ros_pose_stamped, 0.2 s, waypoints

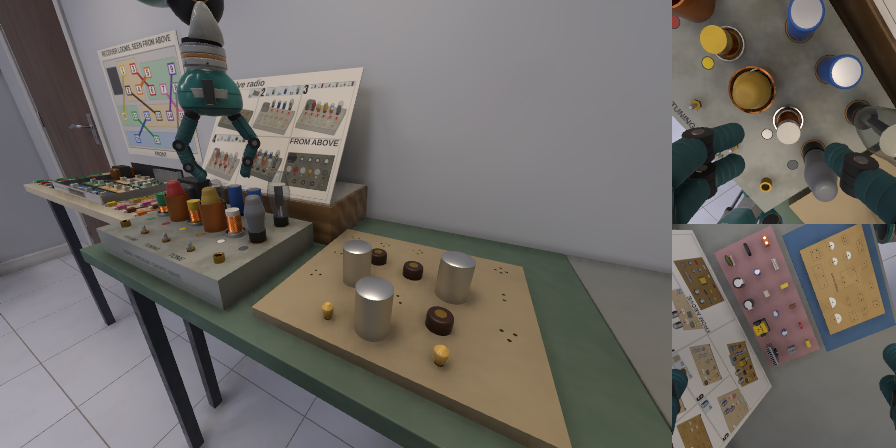R 296 -365 334, 0 1 -100, 0 100 1, 126, tips 0 -75 146, 12 74 147, -12 74 147. L 306 522 157, 0 3 -100, 94 -34 -1, 53, tips 0 36 145, 12 -34 146, -12 -34 146. Base. Head 49 23. Camera 168 70 237, 61 69 -39, 75 -66 0
right_pose: {position: {x: 0.2964, y: -0.3649, z: 0.3337}, orientation: {x: 0.001, y: 1.000, z: 0.003, w: 0.000}}
right_gripper: {position: 0.1261}
right_thumb: {thumb_x: 0.0000, thumb_y: -0.0749, thumb_z: 0.1456}
right_index: {index_x: 0.0115, index_y: 0.0736, index_z: 0.1467}
right_middle: {middle_x: -0.0115, middle_y: 0.0736, middle_z: 0.1467}
left_pose: {position: {x: 0.3056, y: 0.5218, z: 0.1568}, orientation: {x: -0.819, y: -0.573, z: -0.006, w: 0.013}}
left_gripper: {position: 0.0530}
left_thumb: {thumb_x: 0.0000, thumb_y: 0.0359, thumb_z: 0.1454}
left_index: {index_x: 0.0115, index_y: -0.0343, index_z: 0.1463}
left_middle: {middle_x: -0.0115, middle_y: -0.0341, middle_z: 0.1462}
base: {forward: 0.0000, left: 0.0000, turn_left: 0.000}
head: {pan: 0.849, tilt: 0.400}

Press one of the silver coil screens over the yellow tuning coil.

right_pose: {position: {x: 0.2970, y: -0.3649, z: 0.3335}, orientation: {x: 0.001, y: 1.000, z: 0.003, w: 0.000}}
left_pose: {position: {x: 0.3294, y: 0.4715, z: 0.1558}, orientation: {x: -0.814, y: -0.580, z: -0.003, w: 0.008}}
left_gripper: {position: 0.0534}
left_thumb: {thumb_x: 0.0000, thumb_y: 0.0359, thumb_z: 0.1455}
left_index: {index_x: 0.0115, index_y: -0.0340, index_z: 0.1464}
left_middle: {middle_x: -0.0115, middle_y: -0.0338, middle_z: 0.1463}
